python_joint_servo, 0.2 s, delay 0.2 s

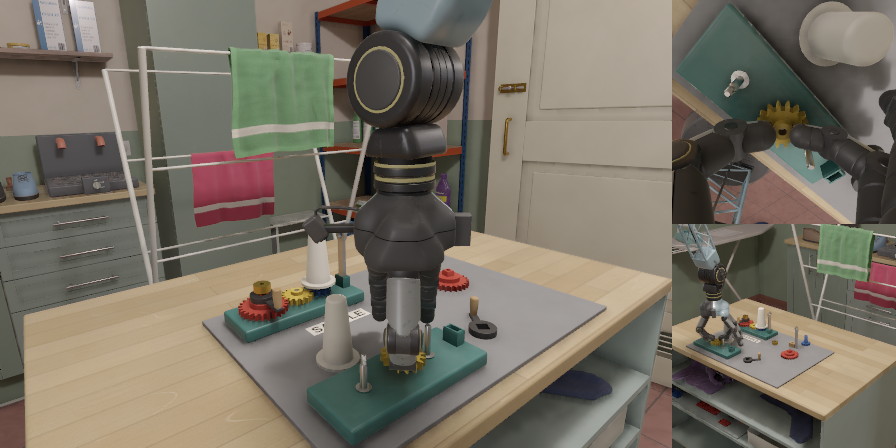R joints 1 42 -6 114 8 25 55, 652 -61 912, 0 -1 -100, 37 -93 0, 11, tips 0 -19 158, 30 95 176, 0 15 160, -30 95 176. Torso joints 605. Camera 502 322 1163, 50 -83 -26, -86 -51 -3
arm.servo_j([0.017, 0.729, -0.103, 1.984, 0.148, 0.439, 0.965])
arm.gripper.move(0.011)
arm.move_thumb(0.000, -0.019, 0.158)
arm.move_index(0.030, 0.095, 0.176)
arm.move_middle(0.000, 0.015, 0.160)
arm.move_ring(-0.030, 0.095, 0.176)
torso.move(0.605)

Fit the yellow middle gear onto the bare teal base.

arm.servo_j([0.018, 0.742, -0.100, 1.982, 0.150, 0.427, 0.964])
arm.gripper.move(0.000)
arm.move_thumb(0.000, -0.013, 0.155)
arm.move_middle(0.000, 0.008, 0.156)
